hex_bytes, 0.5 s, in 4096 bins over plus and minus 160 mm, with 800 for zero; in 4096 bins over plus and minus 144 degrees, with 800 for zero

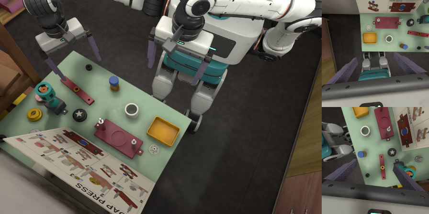R -207 676 454, 18 98 -5, -81 12 -58, 128. L 99 539 365, 0 100 0, -93 0 37, 128. Camera 1758, 11 90 42, 99 -12 0

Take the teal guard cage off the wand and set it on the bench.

7CC8A76EB7B77BC8B9000800800800800800800000
